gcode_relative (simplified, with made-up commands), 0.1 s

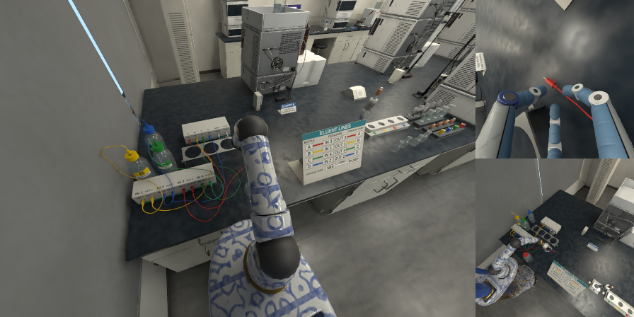R 620 -250 56, 18 -64 -74, -21 71 -67, 30, tips 0 -23 146, 20 11 146, -20 12 147. Base. Camera 13 124 796, 62 -23 -75, -35 -94 0

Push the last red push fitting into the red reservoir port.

G91 G1 X4.4 Y-8.5 Z-0.7 A0.0 B0.0 C0.5 S30.4
